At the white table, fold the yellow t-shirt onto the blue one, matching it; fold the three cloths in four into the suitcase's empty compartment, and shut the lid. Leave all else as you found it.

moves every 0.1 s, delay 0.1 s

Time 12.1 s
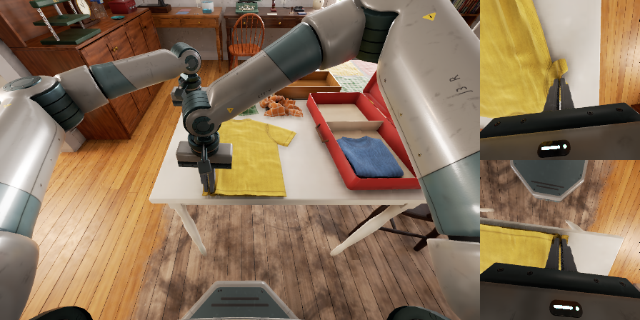C548 R478617326492600500400492500005e559513334 L461614390497600500400497500004e400550333 E500548

R501492500500500513500 L513476499500500508500
R502492499500500513500 L516478499500500508500e529483509
R502493499500500513500 L519479499500500508500e532483509
R503493499500500513500e534508498 L522480499500500508500e536483509
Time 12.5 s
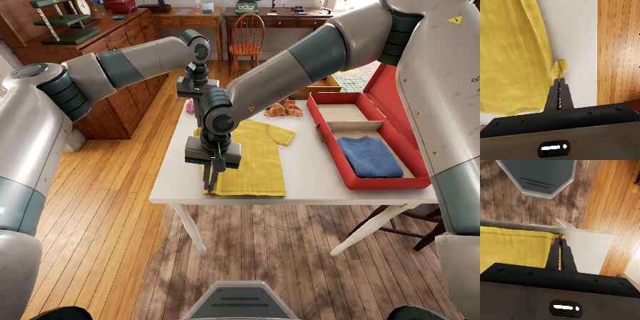C548 R478615326478598500402478500005e570515335 L465607390490600500400490500003e407544335 E500548

R505494499500500512500e533509498 L525482499500500508500
R505494499500500511500 L525485499500500508500
R505495499500500510500 L524488499500500507500
R504497499500500508500 L520491499500500506500
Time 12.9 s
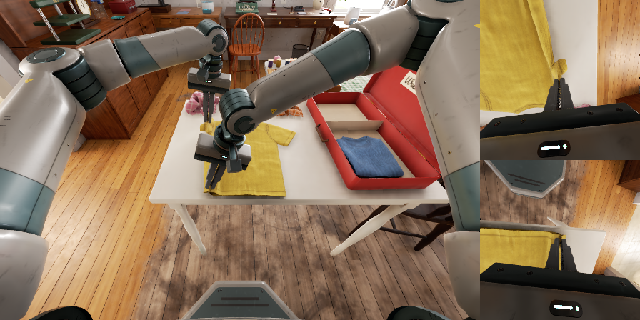C548 R479613326464593500407464500005e582517334 L473601390481598500402481500003e420538339 E500548

R503498499500500506500 L516493499501500504500e526491504
R502499499500500504500 L510496498e516493502
hold
hold
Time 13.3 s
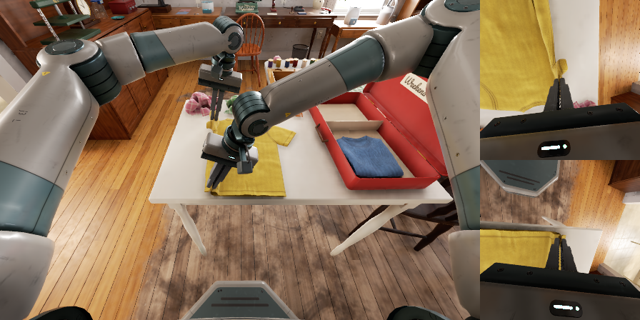C548 R480612326458591500409458500005e586519333 L478599390476597500403476500003e425536339 E500548

L501499499500500500500
R500499499
hold
L500499499
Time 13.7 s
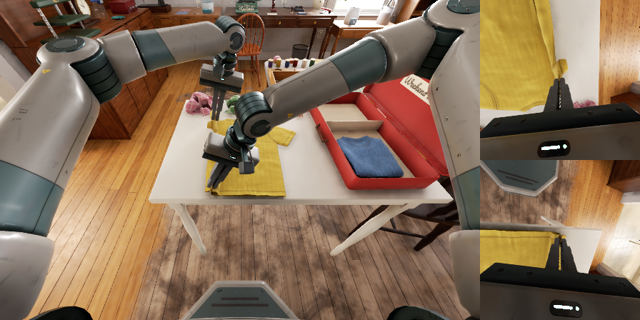C548 R480612326458591500409458500005e587520333 L478599390476597500403476500003e426535339 E500548

hold
L499499499
R499499499 L498499499
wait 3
L500499499
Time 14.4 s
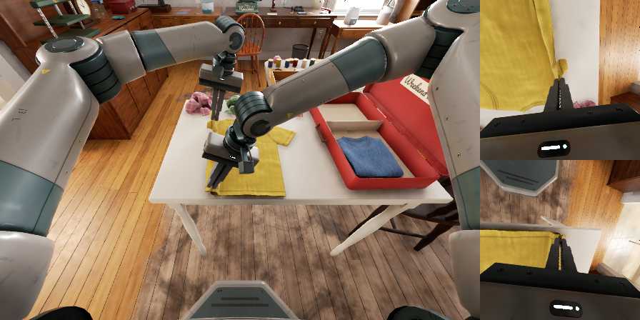C548 R480612326458591500409458500005e587520333 L478599390476597500403476500003e426535339 E500548

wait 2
R500499498500500501500 L503499499500500502500
R500499498500500503500 L507500499500500503500
R500498499500500506500 L513501499500500504500e523495502
R501497499501500508500 L517502499500500506500e531490501
R501497499501500510500 L520503499500500507500e536492501
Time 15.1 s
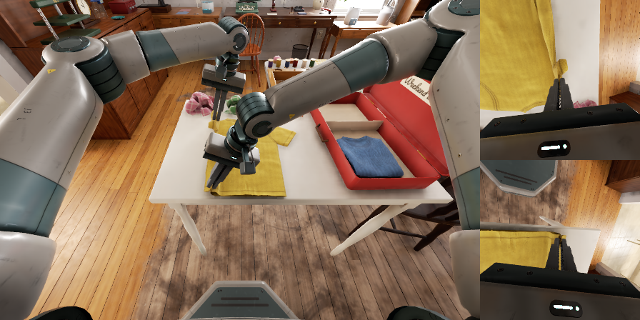C548 R480612326454589500411454500005e590521333 L480599390473596500404473500003e431534340 E500548

R501497499500500511500 L523506499500500508500e541499501
R501498499500500512500 L523507499501500508500e543503502
R501499499500500513500 L522509499501500509500
R501500499500500513500 L520511499501500509500
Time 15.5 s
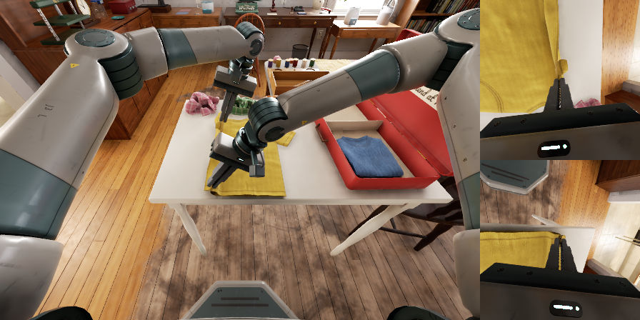C548 R480611326444583500417444500005e598528332 L487601390466594500406466500003e443533340 E500548

R502500499500500513500 L519513499500500508500
R503502499500500513500 L517517499500500508500
R504503499500500513500 L516519499500500507500
R504504499500500512500 L513520498501501507500
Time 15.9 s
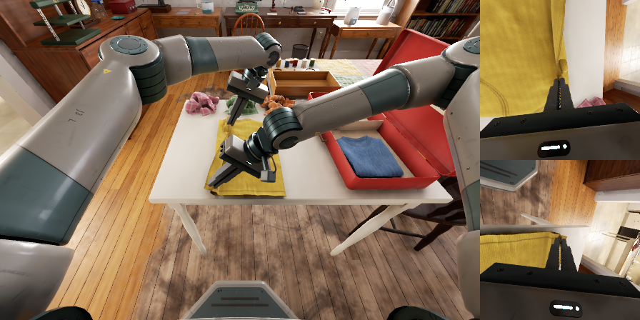C548 R481611326433574500426433500005e608537330 L493606391457590500410457500003e455537340 E500548

R505505498500500511500 L511519499501501506500
R504505498500500509500 L508517498501501505500
R503504498500500506500 L505513499500500504500
R501502499500500504500 L502508499
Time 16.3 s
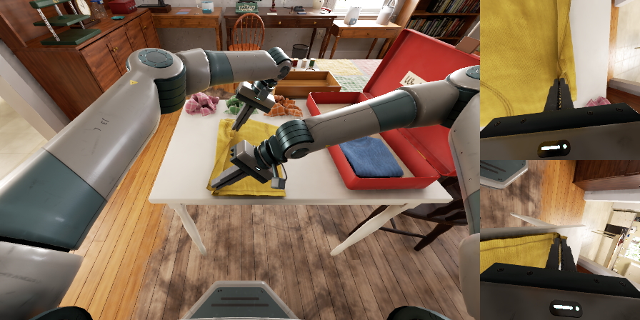C548 R482613326426567500433426500005e613544327 L496611390452588500412452500003e461541339 E500548

hold
hold
hold
R499499499
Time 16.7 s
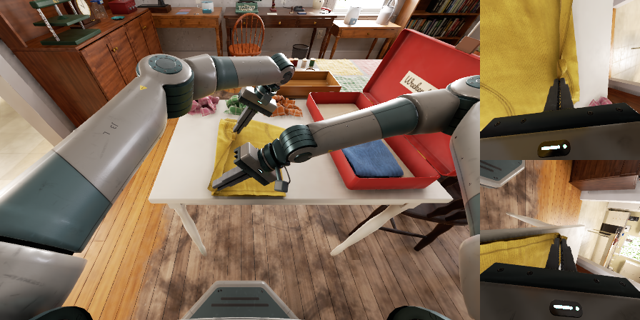C548 R483614326423564500436423500005e616547326 L497614390450587500413450500003e464543339 E500548

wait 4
R498499499 L498499499
hold
hold
R499499498500500500504 L499498498500500500510
R500498498501500500510 L500498498500500500511
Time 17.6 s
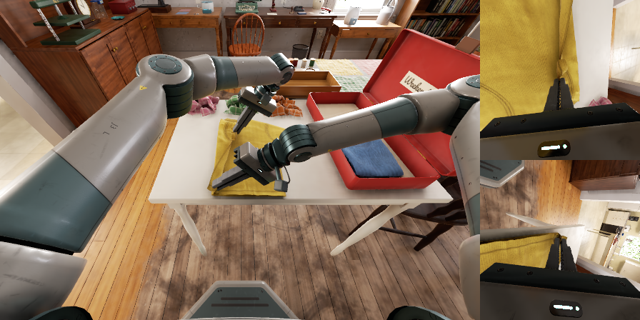C548 R483613326423564500436423500005e615547326 L497614391450587500413450500003e463543339 E500548

R501497498 L501497498
R501497499500500500507e498491500 L501497499500500500508
R501497499e498490500 L501497499
R501497499e498491500 L501498499
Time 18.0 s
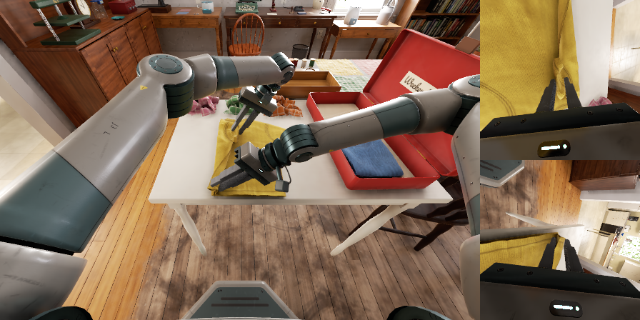C548 R483613326423564500436423500022e616545326 L498613390450587500413450500022e464543339 E500548

Re501496499
hold
hold
hold
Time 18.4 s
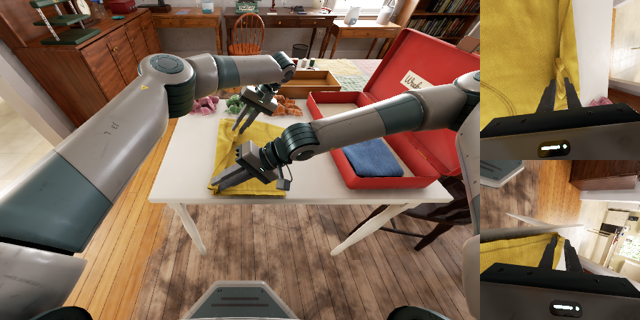C548 R483612326423564500436423500022e616544326 L498612390450587500413450500022e465542339 E500548

hold
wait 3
R499500499500500498500 L500499499500500498500
R500500499500500496500 L502499499500500497500
R502500499501500494500 L504500499500500494500
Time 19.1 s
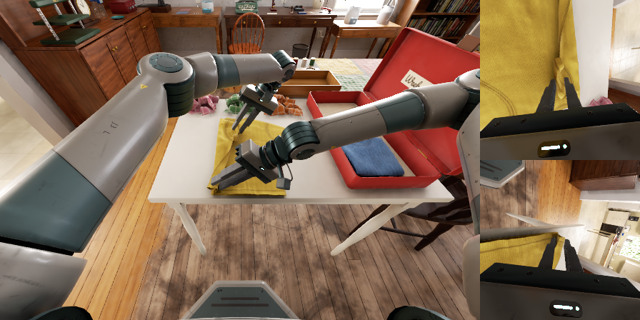C548 R483611326424565500435424500022e616543326 L498612390451587500413451500022e464542339 E500548

R504500498501500492500 L505501499500500492500
R505500498500500490500 L507501499500500490500
R506501498500500488500 L509501498500500488500
R506501499500500486500 L510501499500500487500
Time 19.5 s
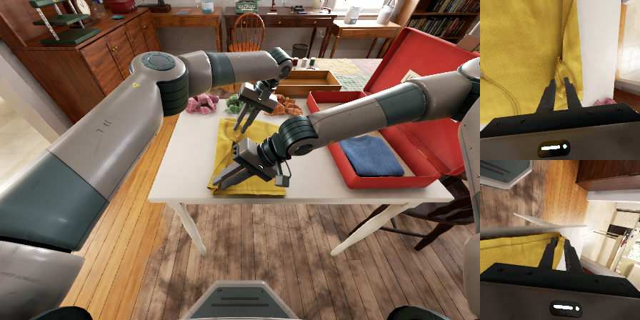C548 R485612326429571500429429500022e613538327 L500612390458591500409458500022e461542339 E500548

R507501499500500486500 L511501499500500486500
R508501499500500486500e478470504 L512501499500500487500
R509502499500500486500 L512500498500500488500
R509501499500500486500 L512500498500500490500
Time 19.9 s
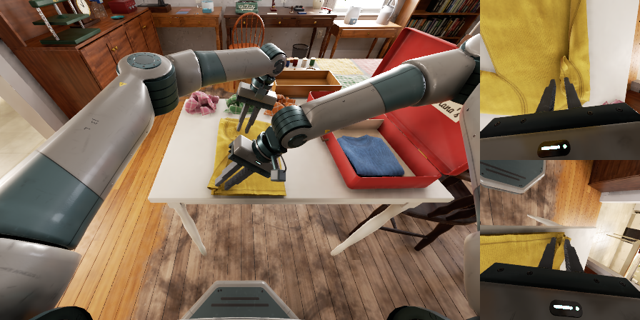C548 R488612326441580500420441500022e608530328 L504613390471596500404471500022e455542340 E500548

R509501499500500486500 L512499499500500492500
R510501499500500486500 L512500499501500493500
R511501498500500486500 L513500499501500493500
R511501499500500486500 L513500499500500493500
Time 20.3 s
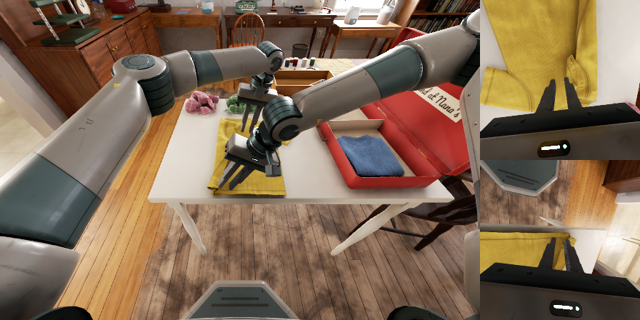C548 R491613326453588500412453500022e601521329 L508613390480598500402480500022e452543341 E500548

R511501499500500486500 L513499499500500493500
R510501499500500487500 L512499499500500493500
R510500499500499488500 L511499499500500494500
R508500499501500491500e484487500 L508500499500500495500
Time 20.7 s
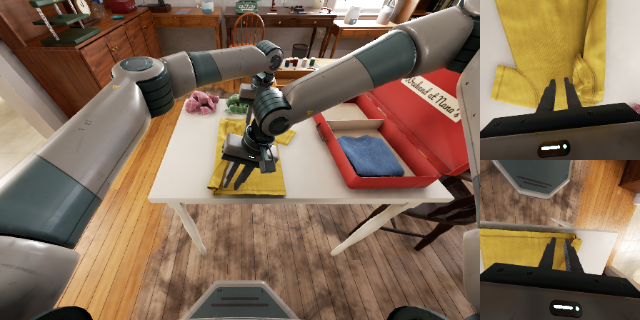C548 R495613326468595500405468500022e593514330 L513613390488599500401488500022e451544341 E500548

R506500499501500493500 L506500499
L504499499500500498500
hold
hold
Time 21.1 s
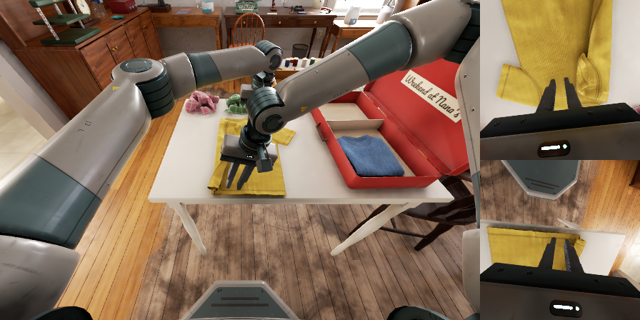C548 R496614326473596500404473500022e590512329 L514614390491600500400491500022e451545341 E500548

R500499499
R500499499
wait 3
R498496499500500497500 L498496499500500499500
R497491500500500495505 L497493499500500498503e496495500
R494485500500500491500 L496489499500500497500
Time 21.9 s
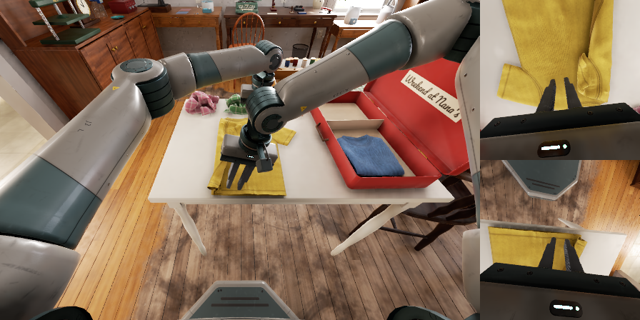C548 R496613326475597500403475500022e588510329 L514613390491600500400491500022e450544341 E500548

R493480499500500488509 L494485500500500496504
R490477499500500485500 L492484500500500495500
R488478500500500483500 L490484500500500494500
R486483500500500481500 L487488500500500492500
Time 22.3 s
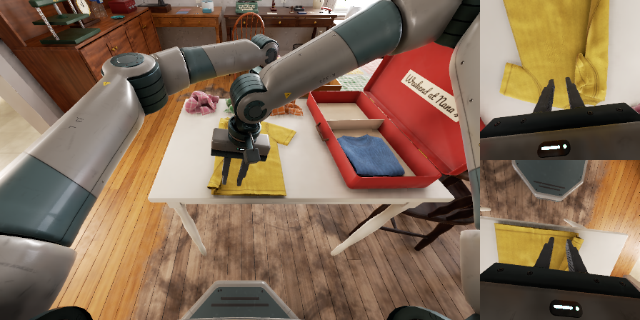C548 R495608326485599500401485500031e581505329 L513610391495600500400495500029e447542341 E500548

R484490500500500480500e436486498 L485492500500500491500
R482495500500500480500e431491498 L481496500500500490500
R480498501500500480500 L479497500500500489500
R478499501500500480500 L476498500500500488500
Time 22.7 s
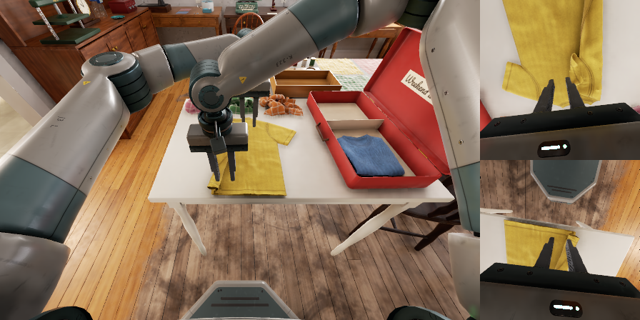C548 R490604327506600500400506500031e562499328 L509607391504600500400504500029e437542341 E500548

R478501501500500480500 L475499500500500488500
R478501501501500480500 L475500500500500488500
R479501501501499480500 L476499500500500489500
R482502500501500480500 L479499500500500489500
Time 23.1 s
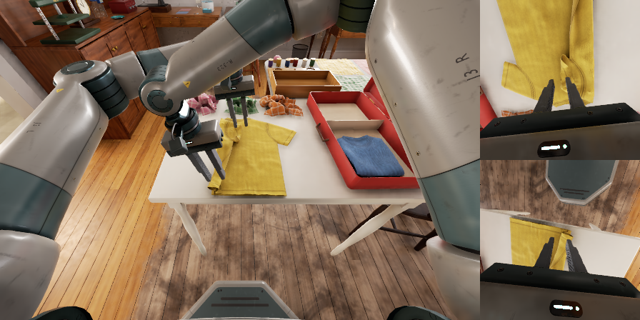C548 R483605327531595500405531500031e535502326 L501607391518598500402518500029e420547339 E500548

R486503500500500481500e443526492 L482500499500500489500
R491508500500500483500e455533497 L488503500500500490500
R495514499500500486500e464535500 L492507499500500492500
R498518499501500489500e473532501 L497510499500500494500
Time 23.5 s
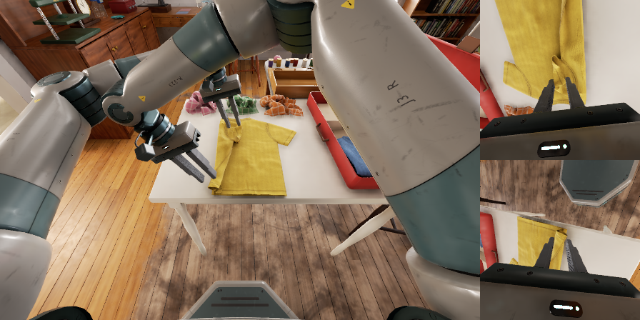C548 R478606328550587499413550500031e519510324 L495608392530596500404530500029e410552337 E500548

R500519499501500492500e481530503 L499511499500500496500
R500514499e489522503 L500508498500500497500
Re495515503
L500501499
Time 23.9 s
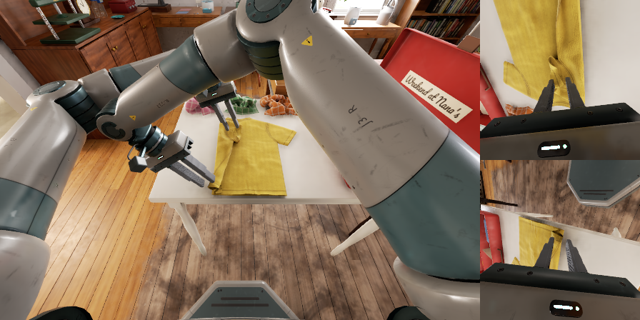C548 R478611328557582500418557500031e515516324 L495611392534594500406534500029e408554336 E500548

R501500499
hold
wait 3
R503499499 L503499499
hold
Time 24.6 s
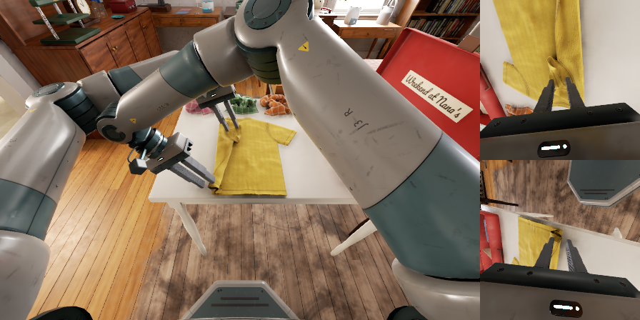C548 R478612328557582500418557500031e515518325 L494611392535594500406535500029e407555336 E500548

hold
hold
hold
R501502499 L501504501
R502504499 L502508503
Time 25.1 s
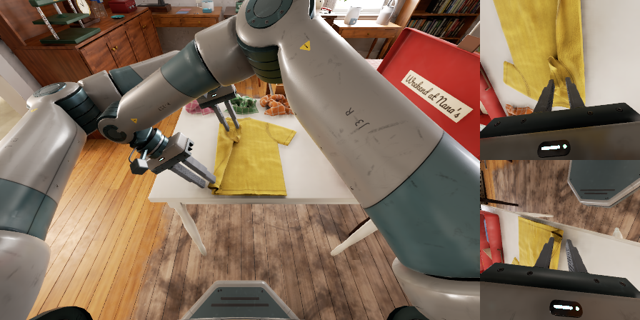C548 R478612328557582500418557500031e515517325 L495611392535594500406535500029e408555336 E500548

R504504499 L504509504
R506503499 L505507503
R510500499 L508503501
R513499499500500500497 L510500499500500500496
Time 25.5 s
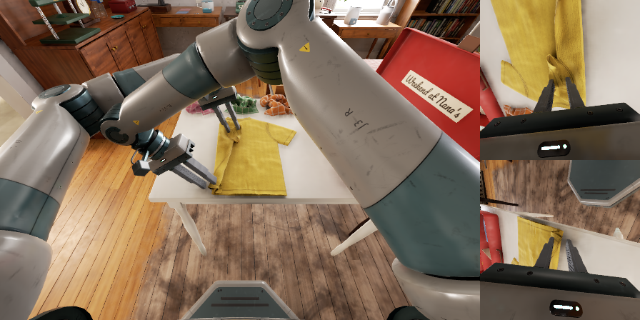C548 R479613328557582500418557500031e516518325 L496614393535594500406535500029e410556336 E500548

R512497499 L510499499
R510497499500500500493 L508499499500500500493
L505499499
R504498499 L503498499
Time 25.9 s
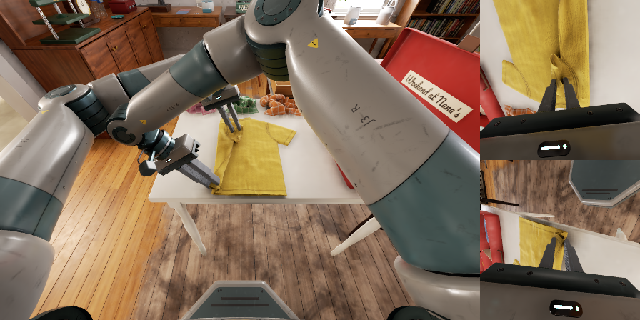C548 R482613328557582500418557500021e518517326 L498614393535594500406535500018e411557337 E500548

hold
hold
hold
R501499499500500500490 L501499499500500501493
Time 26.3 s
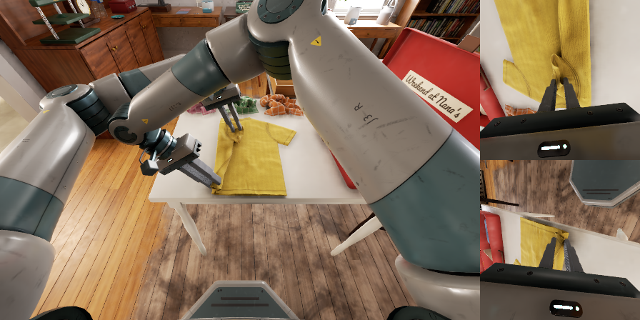C548 R483613328557582500418557500021e519517326 L499614393535594500406535500018e412556337 E500548

R501498499500500500490 Le503496501
R501498499500500500503
hold
hold
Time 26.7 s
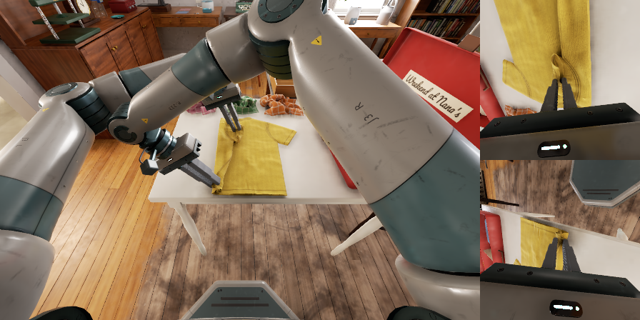C548 R483612328557582500418557500014e519516326 L499613393534594500406534500011e412555337 E500548

L501498499
hold
R501499500500500500494 L501498499501500500496
R502499500
L501499499
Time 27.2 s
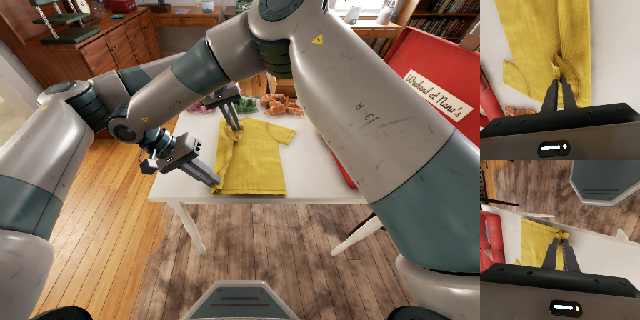C548 R483612328557582500418557500012e519516326 L499613393534594500406534500007e412554337 E500548

L501499499500500500503
R501499499
R501499499500500500495 L501499499500500500495
L501498499
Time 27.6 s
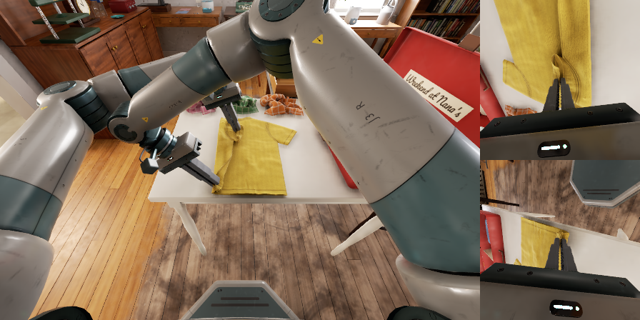C548 R484612328558582500418558500002e519516326 L499613393534594500406534500006e412554337 E500548

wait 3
L501499499
hold
hold
R499497499500500502500 L502498499500500501500
R498494498500500505500 L502496499500500502500
R496490498500500508500 L502493499500500504500
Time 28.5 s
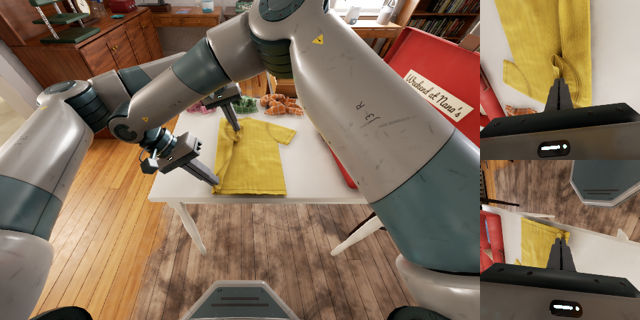C548 R483612328557582500418557500002e520516326 L499613393534594500406534500002e412554337 E500548

R495487498500500511500 L503491499500500505500
R493485498500500514500e526484505 L504490499500500507500
R493484498500500516500 L505490499500499508500
R494485498500500518500 L505490499500499509500
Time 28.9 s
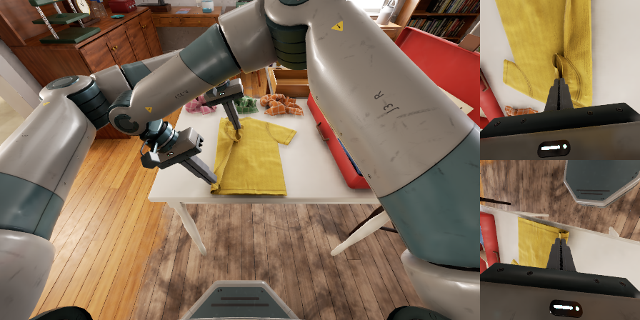C548 R482609328549587500413549500002e525512327 L500611393530596500404530500002e415552338 E500548

R495488498500500518500 L506491499500500509500
R498492499500500519500 L506493499500500510500
R499495499500500519500 L506495499500500511500
R502497499500500519500 L507497499500500512500
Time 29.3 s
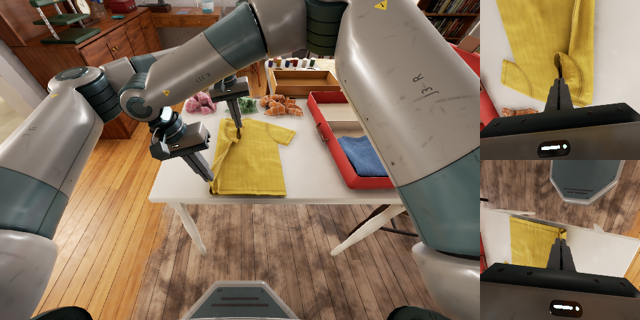C548 R480606327531595500405531500002e537508329 L501609393520598500402520500002e422548340 E500548

R504498498499500518500 L508498499500500512500
R507500498499500518500 L509498499500500512500
R508500498499500519500e553506506 L509498499501500512500
R509501497500500519500 L509498499501500512500
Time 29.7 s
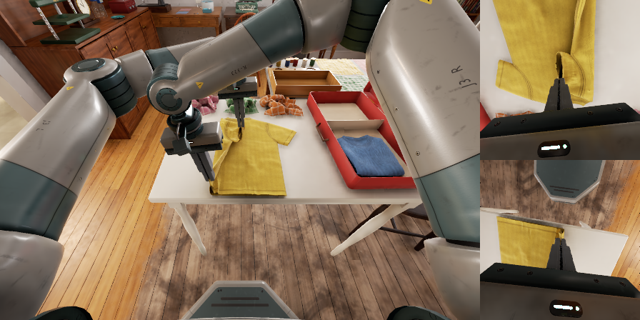C548 R481605327509600500400509500002e556509332 L504608393506600499400506500002e434544341 E500548

R510500498500500519500 L509498498501500513500
R510501498500500518500 L509498499500500513500
R510501499500500518500 L509498499500500513500
R510502498500500518500 L509499499500500513500
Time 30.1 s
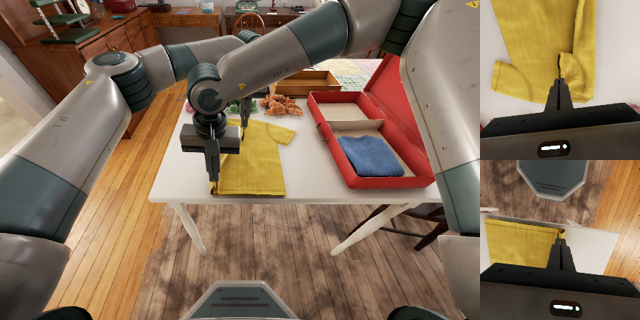C548 R484606327489599500401489500002e573512333 L506608393493600500400493500002e445541341 E500548

R510503499500500518500 L509500499500500513500
R510505498500500519500 L509502499501500513500
R510507499500500519500 L509504498501500514500
R510510499500500519500 L509507498501500514500
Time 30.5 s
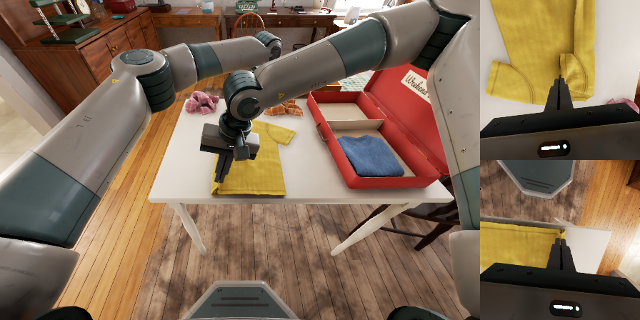C548 R486607327472596500404472500002e586517333 L509608393481598500402481500002e455541340 E500548

R510511499500500518500e551535491 L509508499500500514500
R509512499500500517500 L508509499500500513500
R508511499500500515500 L507508499500500511500
R507509499500500512500 L505506498501500509500
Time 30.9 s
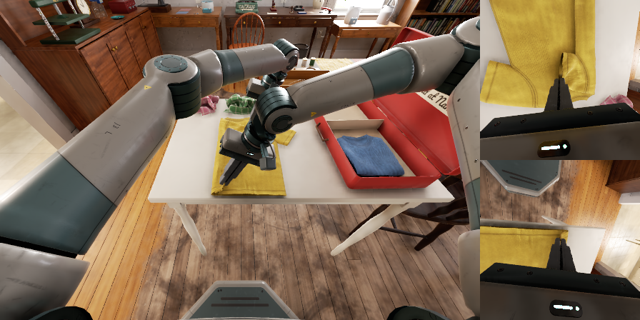C548 R489610327453588500412453500002e602527330 L512611393466594499406466500002e470543337 E500548

R505507499500500509500 L504503498501500507500
hold
R500502498
L499500498
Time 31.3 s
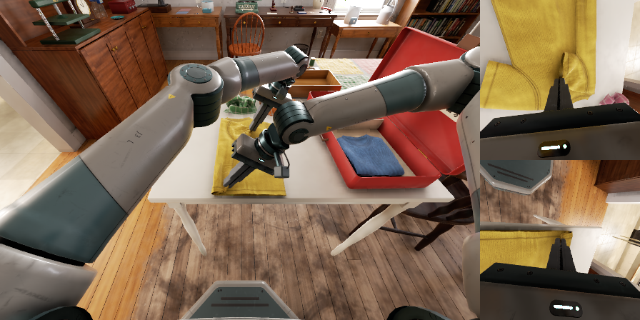C548 R491613327443582500418443500002e611535327 L513613393458591500409458500002e480546334 E500548

hold
hold
hold
hold
hold
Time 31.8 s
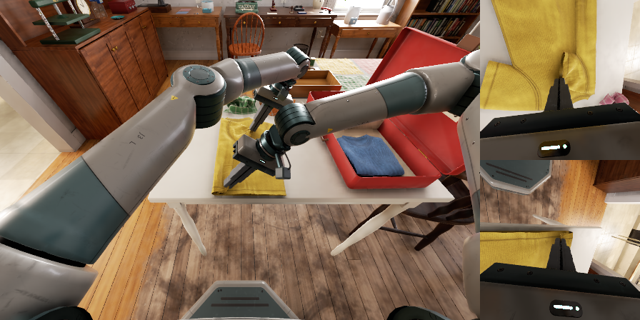C548 R491613327443582500418443500002e611536327 L513613393458591500409458500002e480546334 E500548

L498499499
R497499499 L497499498
hold
L497499498
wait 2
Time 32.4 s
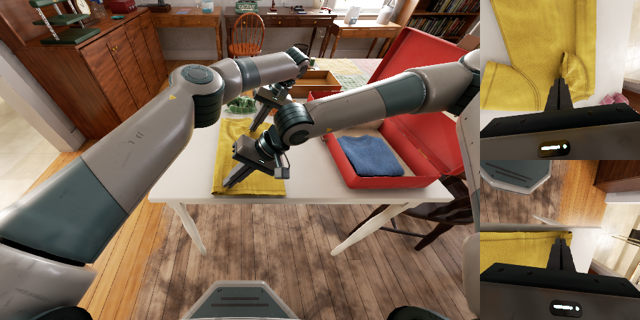C548 R491613327443582500418443500002e611536328 L513613393458591500409458500002e479546334 E500548

hold
R499500499500500500510 L499499498500500500510
R499500499500500500504 L499499498500500500505
R500499499 L499499498500500500497
R501499499 L500499499
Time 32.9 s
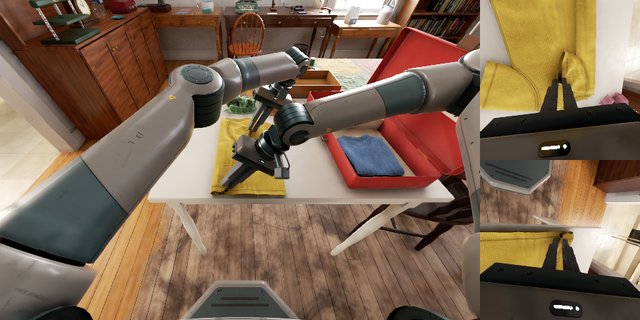C548 R491613327443582500418443500003e611536328 L513613393458591500409458500004e479546334 E500548

R502498499500500500515 L502498499500500499510
R505496499500500498500 L505497498500500498500
R509494499500500495510 L508495498500501495507
R516491499501500490500 L512492498500501490500
